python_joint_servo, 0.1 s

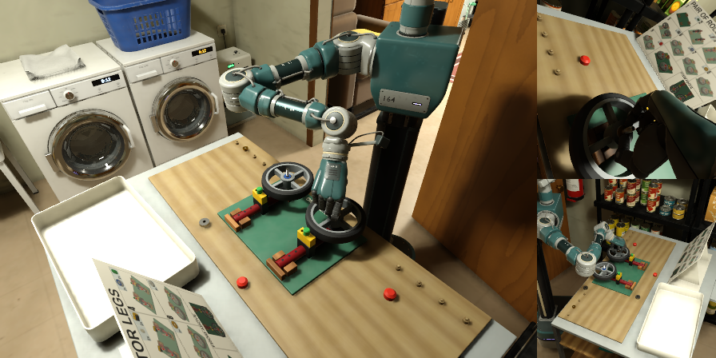R joints 79 46 -88 129 45 -78 74, 467 -46 86, 0 0 -100, 98 22 0, 6, tips 18 32 107, 19 60 109, 7 45 63, -10 43 56, -22 42 51. Torso joints 681. Base. Camera 1060 118 703, -67 -39 -64, -47 88 -5
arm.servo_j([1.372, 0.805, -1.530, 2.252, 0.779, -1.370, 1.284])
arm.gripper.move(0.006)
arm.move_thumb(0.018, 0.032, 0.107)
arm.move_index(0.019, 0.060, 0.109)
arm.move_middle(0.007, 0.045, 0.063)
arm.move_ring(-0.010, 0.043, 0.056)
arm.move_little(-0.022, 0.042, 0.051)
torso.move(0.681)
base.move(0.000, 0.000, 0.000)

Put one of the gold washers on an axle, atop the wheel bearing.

arm.servo_j([1.369, 0.801, -1.531, 2.246, 0.775, -1.368, 1.284])
arm.gripper.move(0.000)
arm.move_thumb(0.018, 0.037, 0.104)
arm.move_index(0.020, 0.053, 0.105)
arm.move_ring(-0.010, 0.042, 0.056)
arm.move_little(-0.021, 0.041, 0.051)
